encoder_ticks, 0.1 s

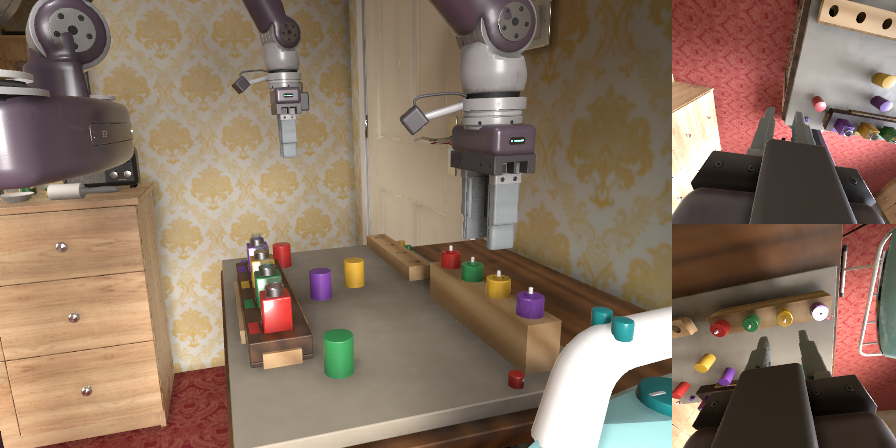R joints -1 49 25 61 1 45 0, 560 -180 153, 0 1 -100, 0 -100 -1, 42. L joints 21 23 20 105 0 31 -21, 410 320 228, 1 1 -100, -1 -100 -1, 27. Torso joints 805. Base. Camera 262 -658 291, 23 95 -22, 97 -25 -4
2038,2604,2330,2743,2054,2564,2053,42,2282,2313,2280,3242,2046,2397,1810,27,805,0,0,2048

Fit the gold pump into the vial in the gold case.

2043,2656,2309,2695,2051,2575,2051,42,2282,2312,2280,3242,2046,2398,1809,27,805,0,0,2048
